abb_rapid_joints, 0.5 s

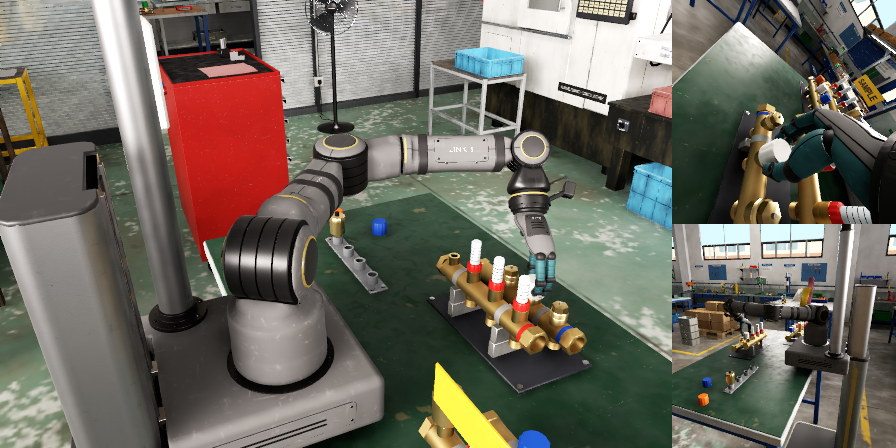R joints -55 84 -88 78 47 91 92, 501 1 103, 0 0 -100, -43 -90 0, 33, tips 13 16 105, 20 60 106, 5 61 106. Torso joints 591. Base. Camera -75 -594 620, 32 83 -46, 93 -37 -4
MoveAbsJ [-54.9,83.7,-88.1,78.4,46.6,91.0,92.0], vmax, fine, tool0;
g_MoveTo 32.7;
Set_thumb [13.1,15.7,104.8];
Set_index [20.4,60.5,105.8];
Set_middle [5.4,61.5,105.6];
Set_torso [591.3];
Set_base [0.0,0.0,0.0];

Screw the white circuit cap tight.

MoveAbsJ [-73.7,64.5,-82.2,113.8,55.9,38.3,20.7], vmax, fine, tool0;
g_MoveTo 44.1;
Set_thumb [13.0,11.0,104.8];
Set_index [20.4,67.3,105.8];
Set_middle [5.4,68.5,105.6];
Set_base [0.2,0.0,0.0];
